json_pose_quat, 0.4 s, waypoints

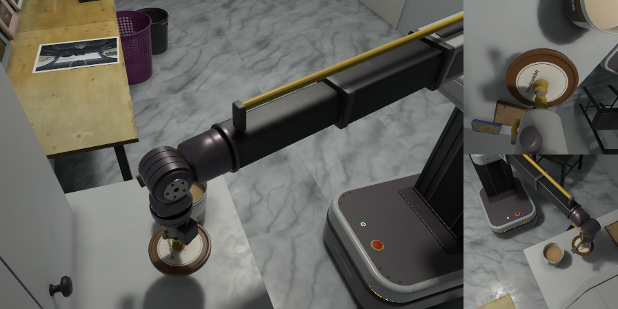R 921 228 102, 0 0 -100, -80 -60 0, 0. Camera 935 620 709, -20 -69 -70, -96 29 0
{"arm": {"position": [0.921, 0.228, 0.102], "rotation": [0.002, -0.894, 0.448, -0.002], "gripper": 0.000}}

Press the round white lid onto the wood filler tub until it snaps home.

{"arm": {"position": [0.902, 0.140, 0.146], "rotation": [0.001, -0.894, 0.448, -0.002]}}
